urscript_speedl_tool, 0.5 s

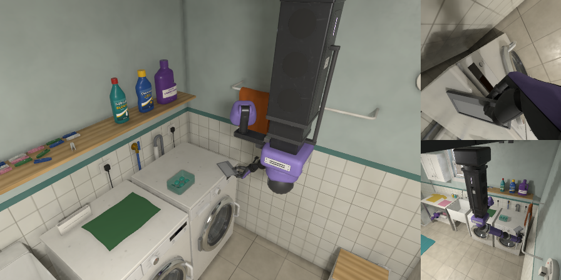R 177 1174 1528, -95 0 32, 0 100 0, 3, tips 15 39 121, 21 57 122, 4 57 123, -12 55 119, -28 57 107. Base. Camera 2027, 0 51 86, 100 0 0

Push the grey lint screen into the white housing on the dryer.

speedl(in_tool([0.000, -0.085, -0.001, 0.00, 0.00, 0.00]), a=5)
rq_move(255)
set_thumb([-0.001, -0.004, 0.003])
set_index([0.001, -0.004, -0.001])
set_middle([0.000, 0.000, 0.000])
set_ring([0.000, 0.004, 0.001])
set_little([0.000, 0.003, 0.000])
set_base([0.000, 0.000, 0.000])
